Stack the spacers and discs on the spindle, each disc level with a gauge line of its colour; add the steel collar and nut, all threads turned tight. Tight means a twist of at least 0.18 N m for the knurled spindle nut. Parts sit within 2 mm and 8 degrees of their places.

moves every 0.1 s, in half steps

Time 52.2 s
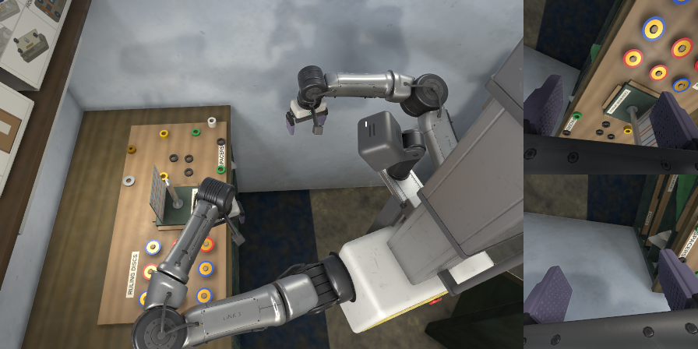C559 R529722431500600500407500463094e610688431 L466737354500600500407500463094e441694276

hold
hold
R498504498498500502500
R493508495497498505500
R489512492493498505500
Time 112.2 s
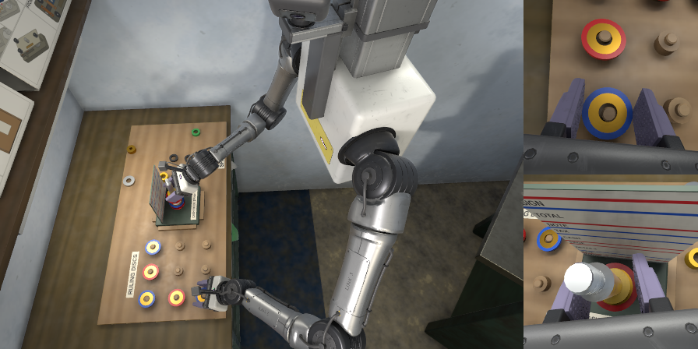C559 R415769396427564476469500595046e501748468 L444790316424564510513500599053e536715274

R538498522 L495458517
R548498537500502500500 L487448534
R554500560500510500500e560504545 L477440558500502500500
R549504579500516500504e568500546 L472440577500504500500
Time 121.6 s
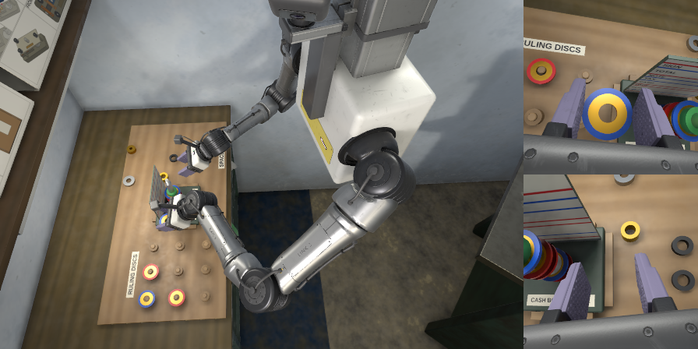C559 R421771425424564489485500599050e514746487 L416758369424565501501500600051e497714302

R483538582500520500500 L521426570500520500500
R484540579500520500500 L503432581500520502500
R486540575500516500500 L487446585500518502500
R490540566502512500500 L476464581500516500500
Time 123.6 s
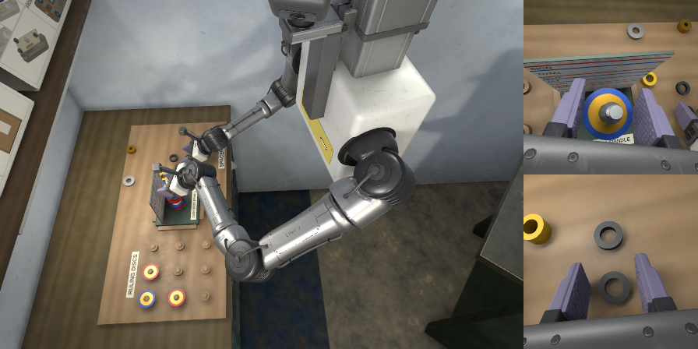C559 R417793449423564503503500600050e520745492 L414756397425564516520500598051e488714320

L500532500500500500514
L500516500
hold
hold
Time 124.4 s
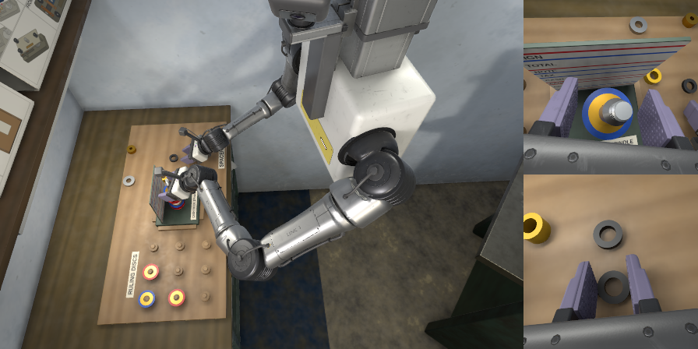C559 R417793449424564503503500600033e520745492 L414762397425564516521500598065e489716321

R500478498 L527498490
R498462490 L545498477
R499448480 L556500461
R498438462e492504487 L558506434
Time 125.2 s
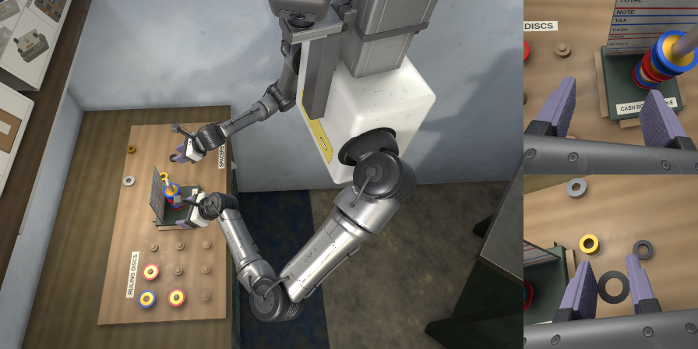C559 R417773437424564503503500600033e515747486 L430764375425564516520500598069e505716296

R495436434500488500500e465504471 L501526392500496500500
R493436432500482500500e462500476 L492528390500492500500
R493436432500478500500e458498478 L487528391500490500500
R493438432498476500500 L483530393500488500500
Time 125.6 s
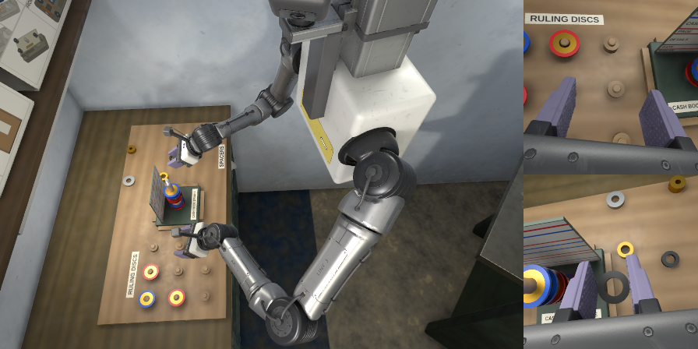C559 R415758421424565494491500600033e507747481 L430771349424564512516500599069e513712284

R495440430498476500500 L481532394500488500500
R497442428500476500500 L479532394500488500500
R495444428500478500500 L475532397500488500500
R495454432500484500500e459496456 L478534410500490500500
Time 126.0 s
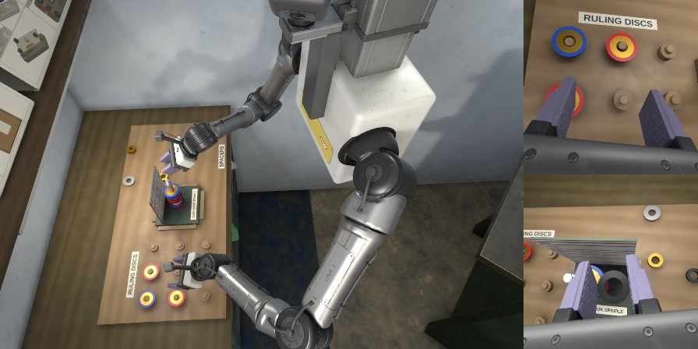C559 R415745406426564480474500597033e496746475 L425778326423564505507500600069e518710279

R496468440500488500500e470498454 L482534428500494500500
R497486456 L488530453
R498496472 L492524475500498500500
R500500486 L497514492
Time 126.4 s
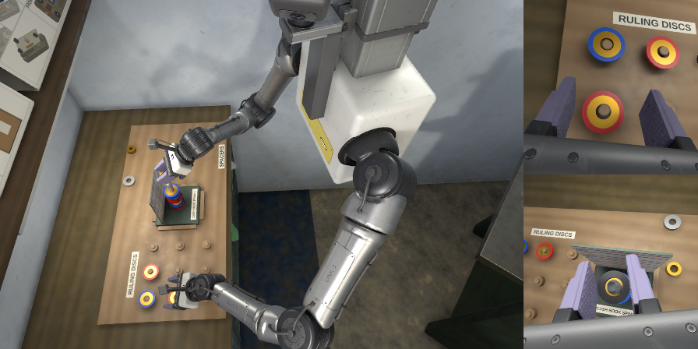C559 R414741396427564477469500595033e491745467 L422784315423564503504500600069e519711280

R499502496
hold
hold
R500510502 L498502498
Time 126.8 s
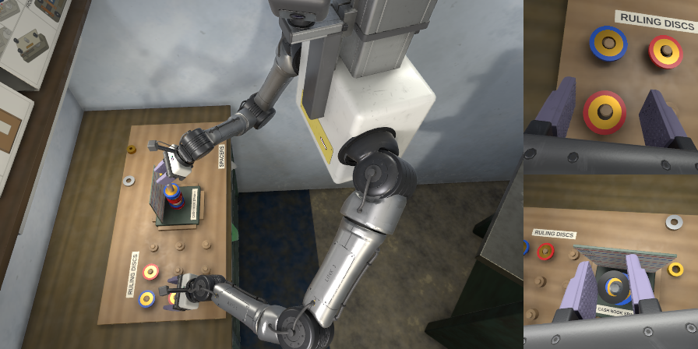C559 R414741395427564476469500595033e491745466 L422785314423564503504500600069e519712280

R502520500 L498508498
R502528500 L498514498
R500532500 L500518500
R500536500 L500520500
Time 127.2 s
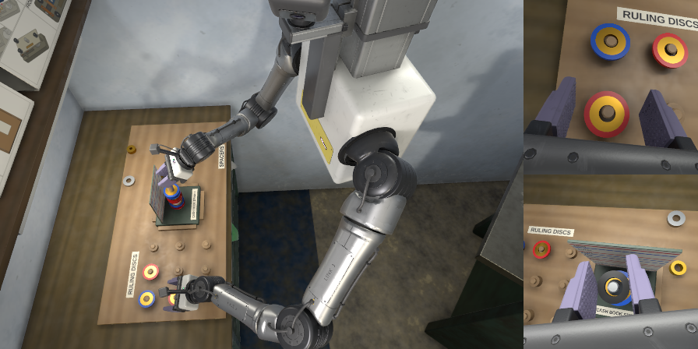C559 R414746395427564477469500595033e493746468 L422787314423564503503500600069e518713282

R500538500e519506503 L500520502
R500546500e521506503 L500516500
R500550500e519506503 L500510500500500500479
R500544500
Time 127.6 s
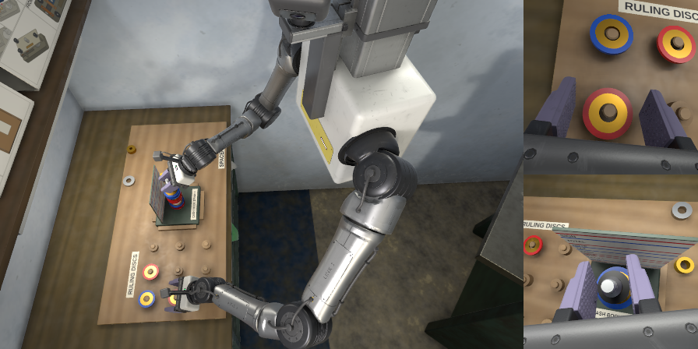C559 R414756395427564477469500595034e496747468 L422791314423564503504500600069e518715284

R500530500500500500512
R500514500
L500500498
L500500498500500500492
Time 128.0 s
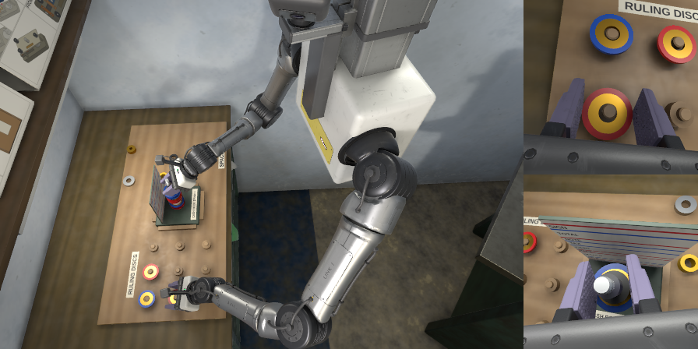C559 R414760395427564477469500595034e498747468 L422791314423564503504500600053e518715284

hold
hold
L502498500
R509500503 L502488500
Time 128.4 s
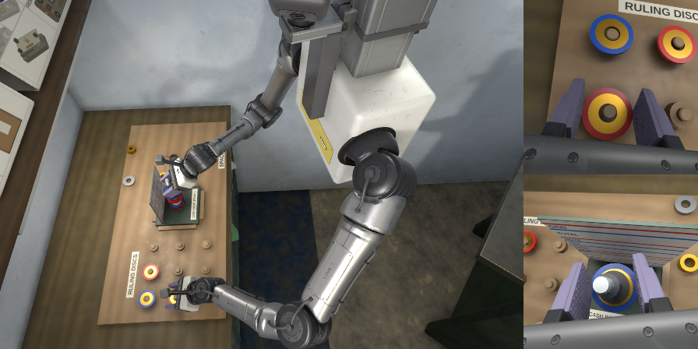C559 R414760395427564477469500595046e498747469 L422791314423564503504500600053e518715283

R517498505 L500474502
R532498511 L505460515
R542496520 L508448537500502500500
R549496531500498500500e541504538 L512442561500506500500
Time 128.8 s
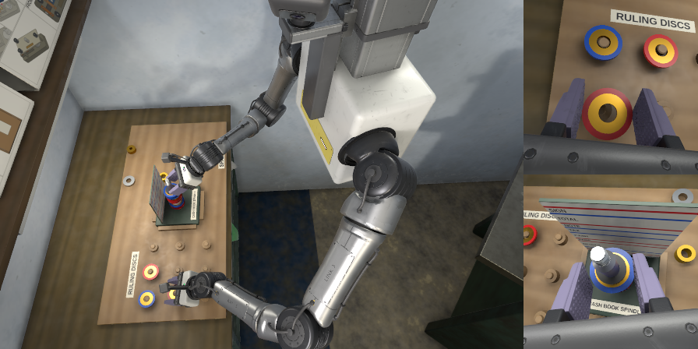C559 R420759398427564477469500595046e502748472 L423783318423564503504500600053e518711280

R551500542500494500500e545500552 L513440579500508500500
R539506553500492500500 L510442590500510500500
R518512562500492500500 L507444592500512500500
R489518560500492500500 L501444593500512500500
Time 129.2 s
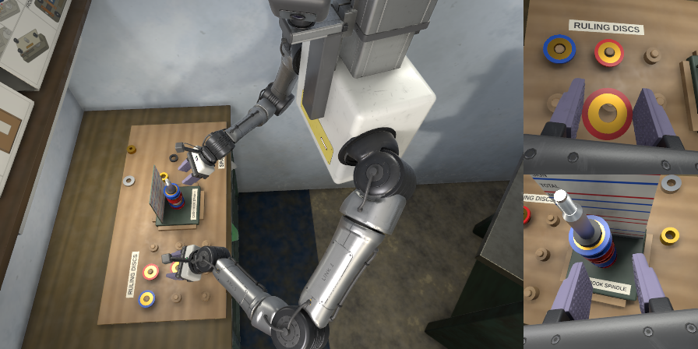C559 R428760407428564473465500594046e509746485 L425772333424564507510500600053e514708280

R470524555500490500500 L498446591500512500500
R455528548500488500500 L496448592500512500500
R448530543500488500500e468474542 L492450592500510500500
R445530535500488500500 L489450593500506500500
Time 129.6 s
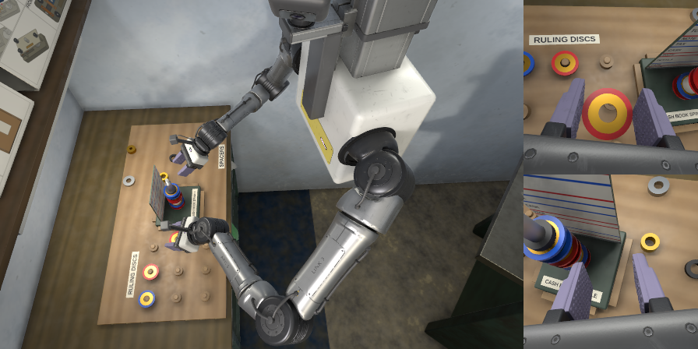C559 R420766419431564467457500590046e504741497 L424759355425564514519500598053e506706285

R444532527500488500500 L487450593500504500500
R441532524500490500500 L482452592
R442534517500490500500e447474512 L478454591e451502562
R443538513500490500500e441470509 L474456591
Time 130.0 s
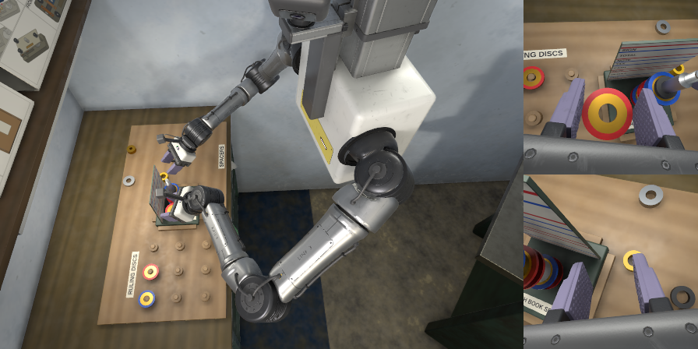C559 R407773424434564462450500587046e494735501 L421749375425564516521500598053e494706297

R443540511500492500500e443474501 L474460589
R452540506500494500500e450480494 L473466581
R465538499500496500500e458484491 L477478569
R482530499e474492490 L484490551
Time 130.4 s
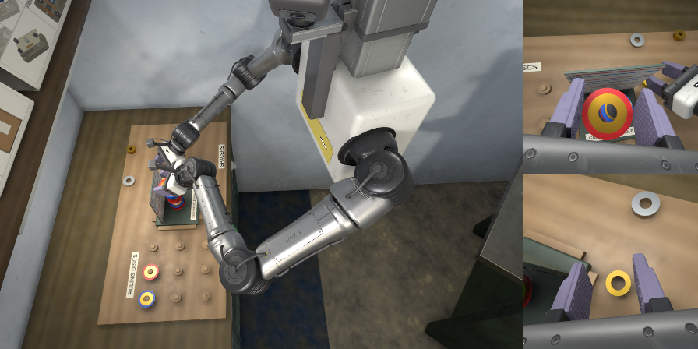C559 R398781425435564459446500584046e483731500 L415742391425564516521500598053e485705312

R492522499e491500491 L491498534
R500514498e499504494 L498502514
Re499502496 L501502504
hold
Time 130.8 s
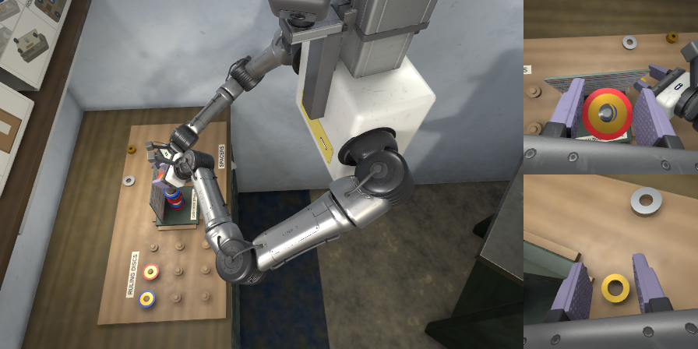C559 R396785425435564458446500584046e482731499 L414742397425564516521500598053e483705316

hold
R500504500 L500510500
R500508500 L500520500
R500514500 L500526500
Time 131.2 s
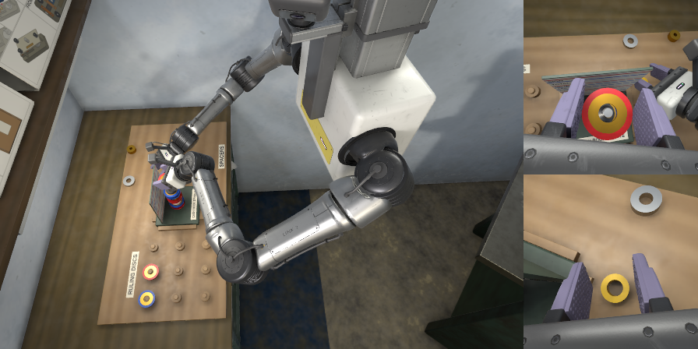C559 R396786425435564459446500584046e482731499 L414745397425564516521500598053e484706316

R502518500 L498528500
R502522498 L498530500
R500522500 L500532500
R500516500 L502540500
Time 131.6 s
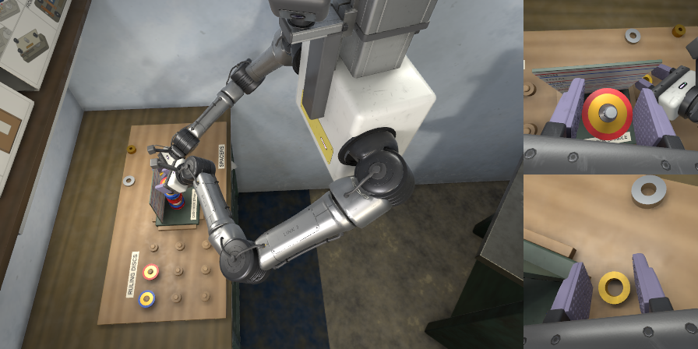C559 R396790425435564458446500584046e482732497 L414751397425564516521500598053e485709318

R500512500 L500546500
L500538500
L500526500
L500512500
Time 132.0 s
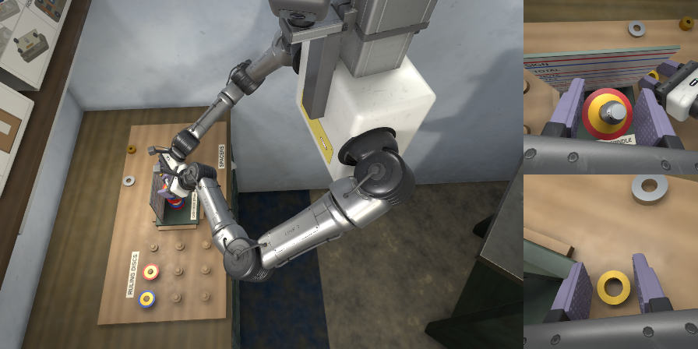C559 R396792425435564458446500584046e482733496 L414759397425564516521500598053e487712320

L500504500
hold
R500500500500498500483 L500500500500500500512
hold
hold
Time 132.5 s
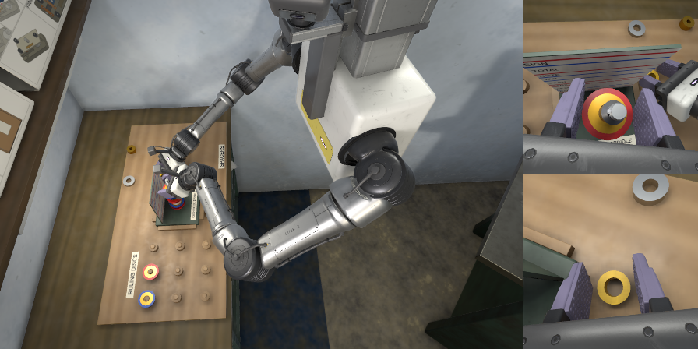C559 R396792425436564458445500584046e482732496 L414759397425564516521500598053e487713320

hold
hold
hold
hold
hold
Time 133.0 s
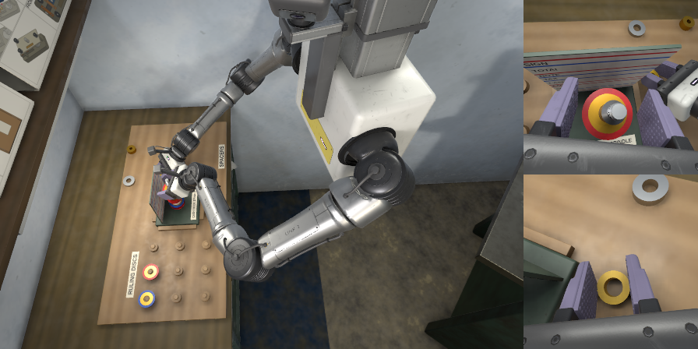C559 R396792425436564458445500584033e482732496 L414759397425564516521500598065e487713320

R500494500500500500494 L506500499
R500486500 L517498495
R500472502500502500500 L535498488
R500456500500504500500 L553496477
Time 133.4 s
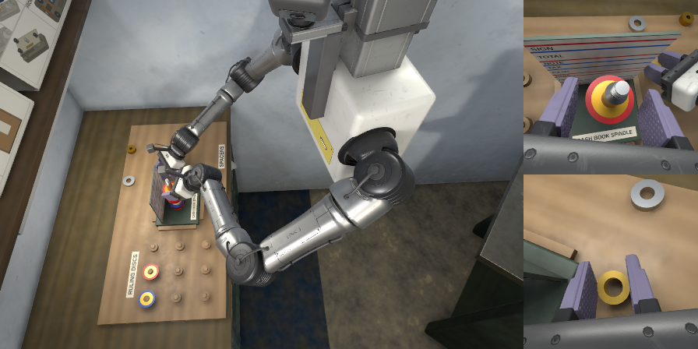C559 R396787425435564459446500584033e482731498 L419758395425564516521500598065e489713317

R502444500500510498500 L558498454
R502436500500518498500 L549504427
R502432502500524500500 L524514407500500500504
R505432503500528502500 L496520401
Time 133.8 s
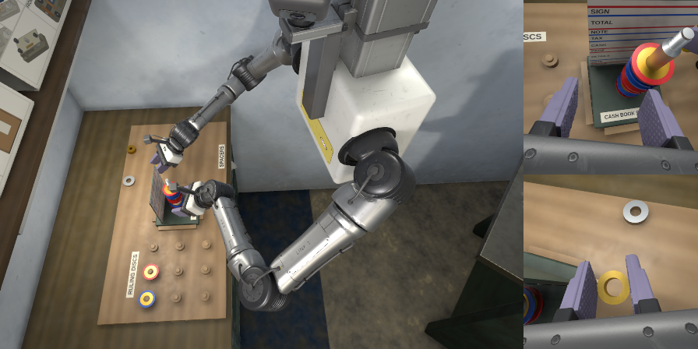C559 R397773426431565468458500591033e483731500 L427760379425564516521500598065e496713303

R507430503500526502500e517514491 L472524401
R512428502500518500500e510506496 L460526403500496500500
R521426495500510500500e503498504 L455526406500490500500
R529428489e497496507 L451526407500484500500
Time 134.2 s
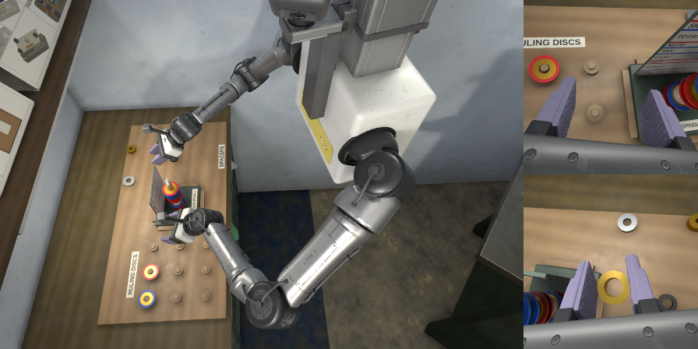C559 R400758425427564476469500595033e485732499 L418765359424564512516500599069e501710293

R534436474e495500497 L451528407500480500500
R536444460e493508481 L452530404500476500500
R534452446 L452530404500472500500
R528460437 L455532406500472500500
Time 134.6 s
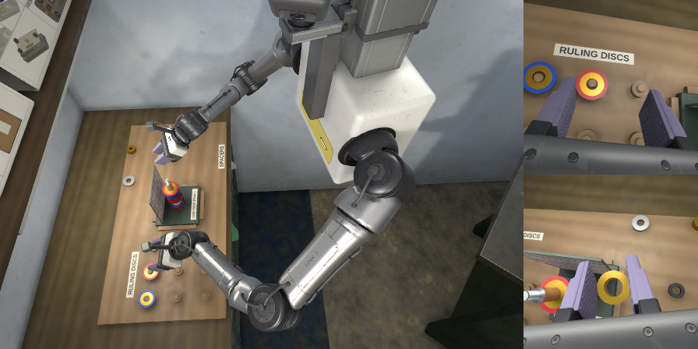C559 R408746416427564476469500595033e484734496 L408772338423564498498500600069e502710292

R523464431 L457532408500474500500
R519466428 L461536405500474500500
R515472431e485514433 L466536412500478500500
R513480439e490512439 L474536425500484500500
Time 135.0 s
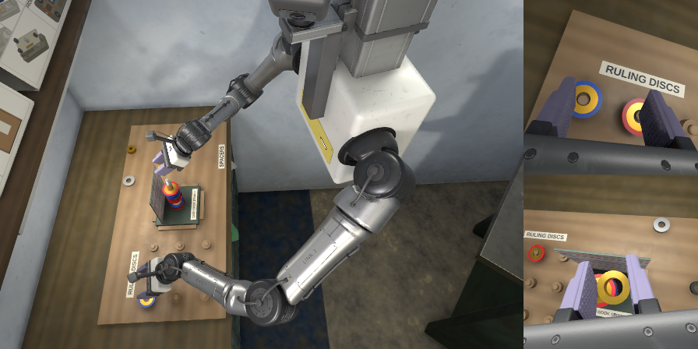C559 R412739401427564476469500595033e480737483 L400779319425564486481500598069e501712295

R513490453e493510455 L483532444498490500500
R511498468 L491528467
R507500483 L496518486500498500500
R503500493 L499508494
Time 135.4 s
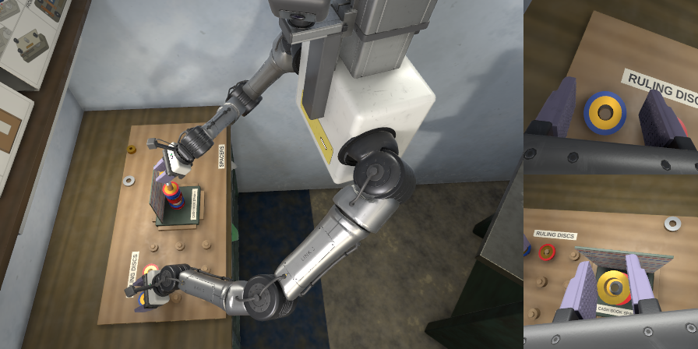C559 R414739395427564476469500595033e479738476 L398785312425564483477500597069e500713298

hold
hold
R500514500 L498506502
R500526500 L498514500
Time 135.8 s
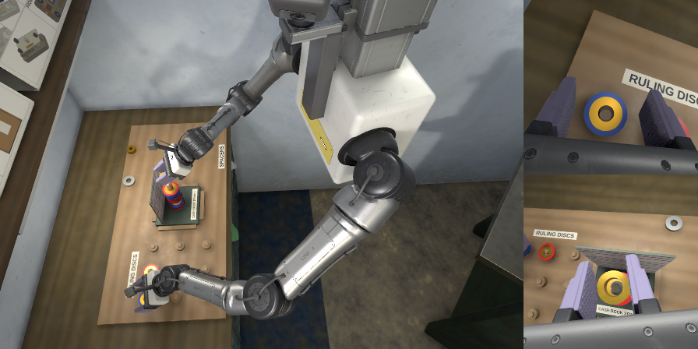C559 R414741395427564476469500595033e479739476 L398786312425564483477500597069e499714299

R500534500 L500522500
R500538500 L502526500
R500544500 L502522500
R500548500 L500516500500500500479
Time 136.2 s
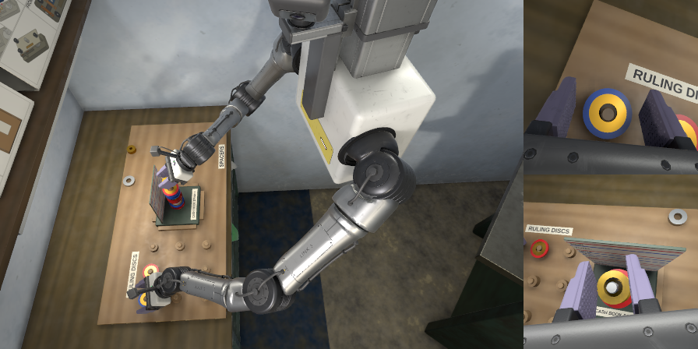C559 R414749395427564476469500595033e482740477 L398790312425564483477500597069e499716302

R500544500 L500508500
R500532500500500500513
R500518500 L500500498
R500506500e508504497
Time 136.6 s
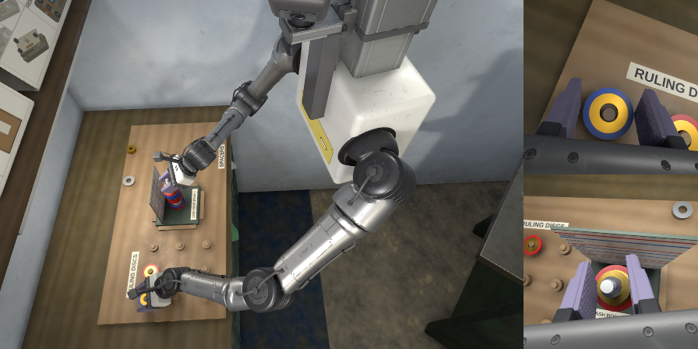C559 R414755395427564476469500595034e484741478 L398791312425564483477500597054e499716303

hold
hold
hold
L500498500500500500493
R509498503 L500488500
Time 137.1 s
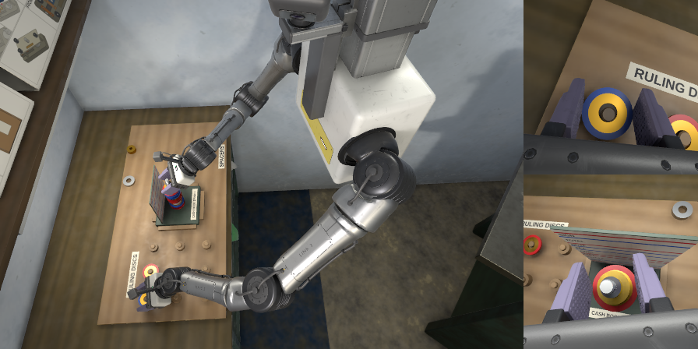C559 R414755395427564476469500595046e485741477 L398791312425564483477500597053e499716303

R519498507 L500474502
R533500515 L509458517
R543502526 L518446536
R543508544500504500500 L528442558
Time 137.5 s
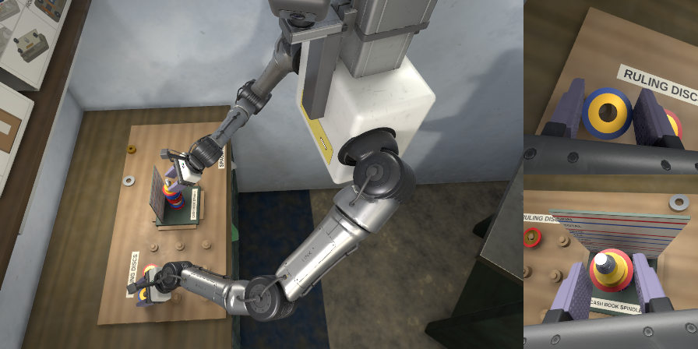C559 R420755398427564476469500595046e489742481 L400783316425564483477500597053e501713297

R538516559500510500504 L532442574
R521526570500514500500 L532442584
R505532572500516500500e541498542 L530442586
R487534571500520500500 L526442589500504500500
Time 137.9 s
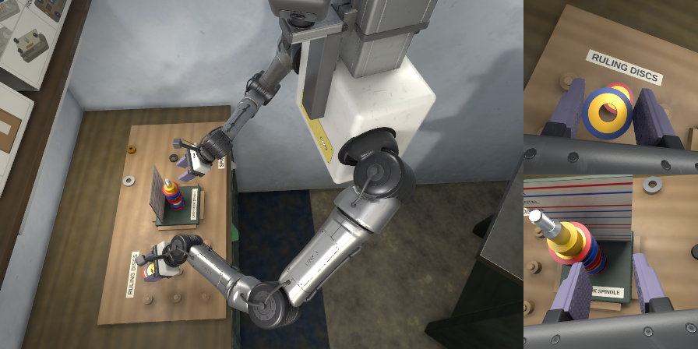C559 R425759410426564482476500597046e497741492 L406772330425564483477500597053e502712294

R479538568500522500500 L525444591500508500500
R470538566500522500500 L521444594500514500500
R466538566500522500500 L519446594500520500500
R463536563500522500500 L515446595500524500500
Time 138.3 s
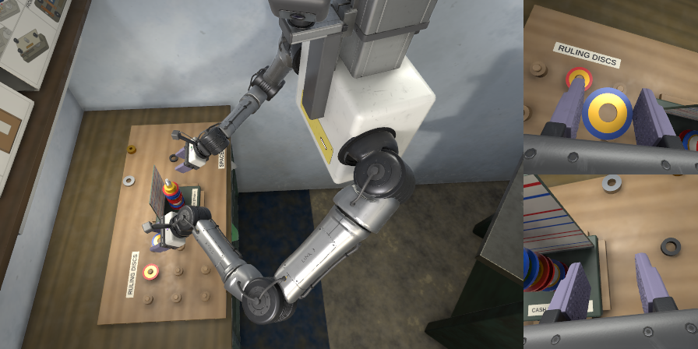C559 R419768427424564495494500600050e501740496 L412758352424564490487500599053e498710296

R463536561500522500500 L513446595500526500500
R461536559500522500500 L510446598500526500500
R461538557500522500500 L506448598500526500500
R458540555502520500500e496504490 L502452601500524500500
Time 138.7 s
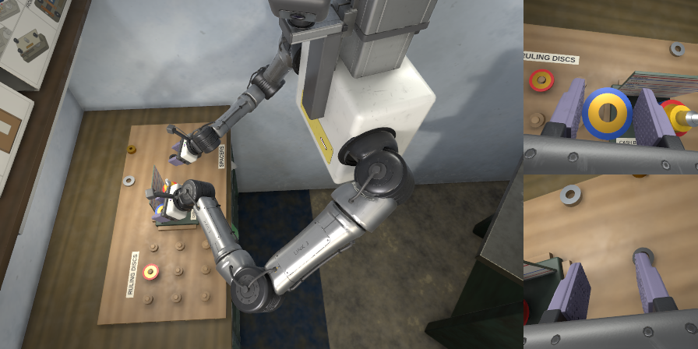C559 R411776440424565508510501599050e500740497 L414747373424564504506500600053e491707302

R458540553502516500500e494502489 L500456599500522500500
R465538546500512500500 L498470589502518500500
R471534537500510500500 L496484578502514500500
R483528521 L499502555
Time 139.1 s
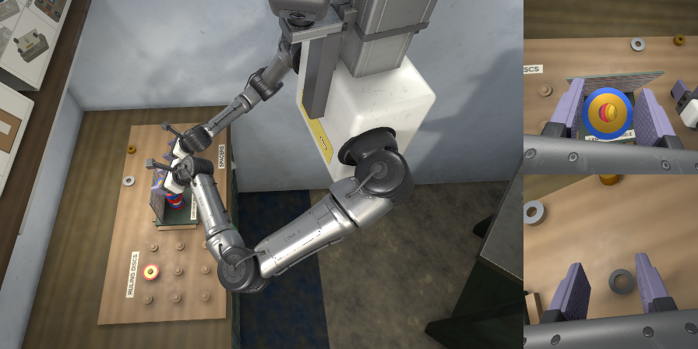C559 R403784450425565515520500598050e499740495 L414740393425564515520500598053e484704312

R491520509 L499510533500502500500
R499512504 L500510512
R500504500 L501504504
hold
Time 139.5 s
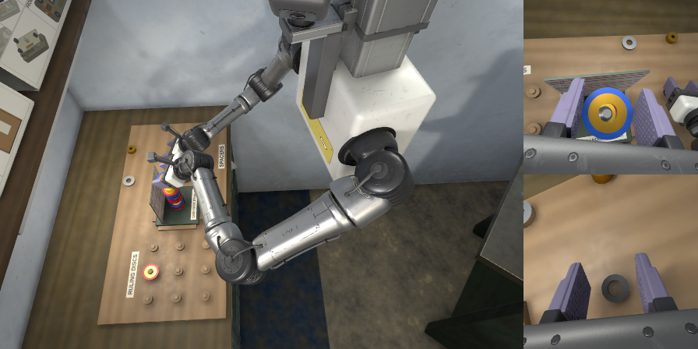C559 R402787451425565516521500598050e498740494 L414742397425564516521500598053e483705316

hold
R500506500 L500510500
R500512500 L500520500
R502520500 L502526500
